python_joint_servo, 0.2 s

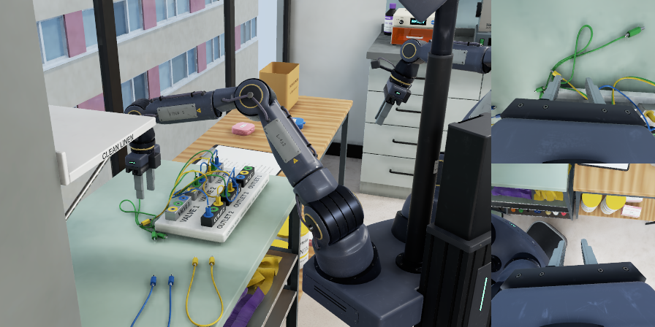R joints -22 -18 -15 113 -11 70 -38, 332 -238 212, 26 26 -93, 71 -71 0, 30. L joints -9 49 -66 60 29 79 -8, 543 452 85, 1 1 -100, 57 -82 0, 48. Torso joints 412. Base. Camera -786 1046 788, 75 -53 -40, -58 -82 -1
right.servo_j([-0.384, -0.313, -0.263, 1.968, -0.194, 1.222, -0.666])
right.gripper.move(0.030)
left.servo_j([-0.154, 0.862, -1.159, 1.041, 0.515, 1.381, -0.146])
left.gripper.move(0.048)
torso.move(0.412)
base.move(0.000, 0.000, 0.000)

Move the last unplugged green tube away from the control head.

right.servo_j([-0.384, -0.312, -0.264, 1.970, -0.194, 1.219, -0.667])
left.servo_j([-0.123, 0.916, -1.132, 1.102, 0.562, 1.280, -0.198])
left.gripper.move(0.044)
torso.move(0.413)
